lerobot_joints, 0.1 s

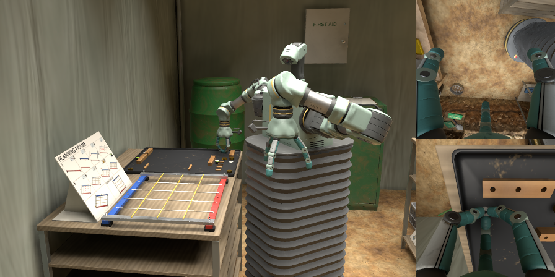R joints 78 126 -116 85 -95 64 90, -14 -717 21, 0 0 -100, 90 44 0, 7, tips 0 -11 146, 10 6 146, -10 6 146. L joints 119 72 -91 107 -132 147 -110, 383 416 327, 0 0 -100, 0 -100 0, 142, tips 0 82 147, 71 -41 147, -71 -41 147. Torso joints 358. Base. Camera 1114 1446 743, -41 -87 -26, -90 43 -2
{"right_j1.pos": 77.5, "right_j2.pos": 126.2, "right_j3.pos": -116.0, "right_j4.pos": 85.0, "right_j5.pos": -94.9, "right_j6.pos": 64.4, "right_j7.pos": 89.8, "right_grip.pos": 5, "right_thumb_x.pos": 0.0, "right_thumb_y.pos": -10.7, "right_thumb_z.pos": 146.2, "right_index_x.pos": 10.4, "right_index_y.pos": 5.9, "right_index_z.pos": 145.9, "right_middle_x.pos": -10.2, "right_middle_y.pos": 6.0, "right_middle_z.pos": 146.1, "left_j1.pos": 118.6, "left_j2.pos": 71.6, "left_j3.pos": -90.6, "left_j4.pos": 107.2, "left_j5.pos": -132.1, "left_j6.pos": 147.2, "left_j7.pos": -110.5, "left_grip.pos": 100, "left_thumb_x.pos": 0.0, "left_thumb_y.pos": 82.0, "left_thumb_z.pos": 146.6, "left_index_x.pos": 71.1, "left_index_y.pos": -41.1, "left_index_z.pos": 146.5, "left_middle_x.pos": -71.1, "left_middle_y.pos": -41.0, "left_middle_z.pos": 146.5, "t1.pos": 358.1, "forward.pos": 0.0, "left.pos": 0.0, "turn_left.pos": 0.0}

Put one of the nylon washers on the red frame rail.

{"right_j1.pos": 74.9, "right_j2.pos": 127.3, "right_j3.pos": -112.6, "right_j4.pos": 86.5, "right_j5.pos": -94.7, "right_j6.pos": 66.1, "right_j7.pos": 89.4, "right_grip.pos": 0, "right_thumb_x.pos": 0.0, "right_thumb_y.pos": -2.7, "right_thumb_z.pos": 142.1, "right_index_x.pos": 0.5, "right_index_y.pos": 0.0, "right_index_z.pos": 139.7, "right_middle_x.pos": 0.7, "right_middle_y.pos": 0.1, "right_middle_z.pos": 139.9, "left_j1.pos": 118.6, "left_j2.pos": 71.6, "left_j3.pos": -90.7, "left_j4.pos": 107.2, "left_j5.pos": -132.1, "left_j6.pos": 147.1, "left_j7.pos": -110.5, "left_grip.pos": 100, "left_thumb_x.pos": 0.0, "left_thumb_y.pos": 82.0, "left_thumb_z.pos": 146.6, "left_index_x.pos": 71.1, "left_index_y.pos": -41.1, "left_index_z.pos": 146.5, "left_middle_x.pos": -71.1, "left_middle_y.pos": -41.0, "left_middle_z.pos": 146.5, "t1.pos": 358.1, "forward.pos": 0.2, "left.pos": -0.1, "turn_left.pos": 0.0}
